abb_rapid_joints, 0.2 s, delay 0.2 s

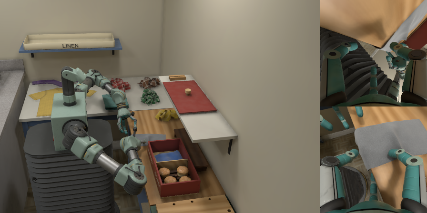R joints 64 42 -84 138 -155 59 -41, 386 15 5, 30 74 -61, 69 -61 -40, 79, tips 0 -48 146, 41 24 146, -41 24 147. L joints 84 75 -100 135 -93 42 20, 355 171 15, 15 -71 -69, 92 -16 36, 85, tips 0 51 147, 44 -25 147, -44 -25 147. Torso joints 209. Base. Camera 127 -1540 1156, 22 85 -49, 97 -22 4
T_ROB_R: MoveAbsJ [63.6,41.9,-83.7,138.2,-154.8,58.7,-41.0], vmax, fine, tool0;
T_ROB_R: g_MoveTo 79.3;
T_ROB_R: Set_thumb [0.0,-47.8,146.4];
T_ROB_R: Set_index [41.1,23.8,146.4];
T_ROB_R: Set_middle [-41.4,23.8,146.6];
T_ROB_L: MoveAbsJ [83.8,75.1,-100.3,135.1,-93.1,42.5,20.0], vmax, fine, tool0;
T_ROB_L: g_MoveTo 85.1;
T_ROB_L: Set_thumb [0.0,50.7,146.8];
T_ROB_L: Set_index [43.7,-25.1,147.0];
T_ROB_L: Set_middle [-43.8,-25.5,147.2];
Set_torso [209.5];
Set_base [0.0,0.0,0.0];

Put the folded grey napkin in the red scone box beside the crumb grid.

T_ROB_R: MoveAbsJ [63.6,40.8,-83.7,137.8,-155.5,59.4,-40.8], vmax, fine, tool0;
T_ROB_R: g_MoveTo 79.6;
T_ROB_R: Set_thumb [0.0,-48.1,146.2];
T_ROB_R: Set_index [41.4,24.2,146.3];
T_ROB_R: Set_middle [-41.6,23.6,146.6];
T_ROB_L: g_MoveTo 85.4;
T_ROB_L: Set_thumb [0.0,50.2,146.9];
T_ROB_L: Set_index [42.9,-25.6,146.7];
T_ROB_L: Set_middle [-43.5,-25.4,147.2];
Set_base [0.0,-0.1,0.0];
